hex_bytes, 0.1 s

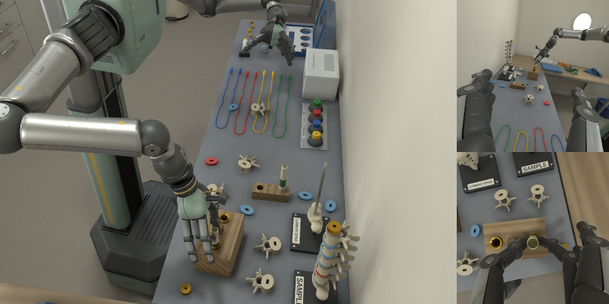R -39 838 617, 38 91 -14, -31 -1 -95, 14, tips 0 -17 144, 23 78 145, 0 15 146, -23 78 145. L 134 697 1237, -19 7 -98, -98 -12 18, 126, tips 0 76 145, 23 -74 147, 0 -74 147, -23 -74 147. Camera 1781, 0 68 73, 100 0 0

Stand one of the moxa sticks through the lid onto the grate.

7FF805801800800800E27800800800800800800800800800800800800800800800800800800000800800800800800800800800800800800800
